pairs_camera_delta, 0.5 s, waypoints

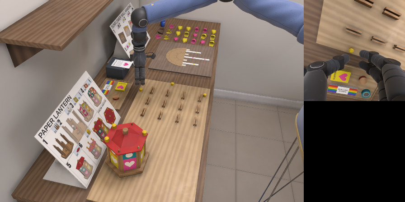R -65 -116 1467, 0 81 59, 4 59 -81, 22, tips 0 -23 177, 15 22 178, -15 22 178. Base. Camera 1742, 1 -77 -64

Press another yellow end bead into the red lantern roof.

position x=+1 y=+17 z=+27 rotation rx=+0.3 ry=+2.3 rz=+1.9 grip=+1 thumb thumb_x=+0 thumb_y=-1 thumb_z=+0 index index_x=+0 index_y=+0 index_z=+0 middle middle_x=+0 middle_y=+0 middle_z=+0 | base forward=+0 left=+0 turn_left=+0.0
